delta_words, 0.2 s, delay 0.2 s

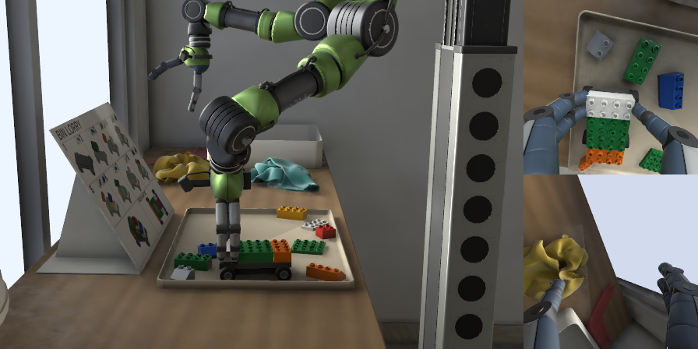R -252 199 1991, -58 81 6, -77 -57 27, 126, tips 0 -75 146, 12 74 147, -12 74 147. L -59 393 1191, 0 100 -2, -9 2 100, 57, tips 0 36 144, 12 -38 147, -12 -38 147. Base. Camera 453, 0 22 98, 100 -1 0

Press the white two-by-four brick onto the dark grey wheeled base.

R right 0i500500500m500500500 L down 5 tipaway 0 close 15t500466489i500530493m500530493 B500500500
